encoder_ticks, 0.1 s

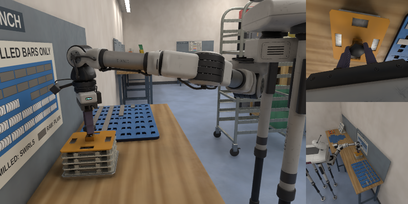R joints -64 105 90 67 76 95 -39, 783 306 132, 0 0 -100, 57 -82 0, 33. Torso joints 578. Base. Camera 462 926 377, 17 -95 -24, -99 -17 -3
1319,3246,3078,2814,2908,3133,1606,33,578,0,0,2048

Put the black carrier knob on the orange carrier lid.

1317,3234,3062,2818,2924,3139,1880,25,578,0,0,2048
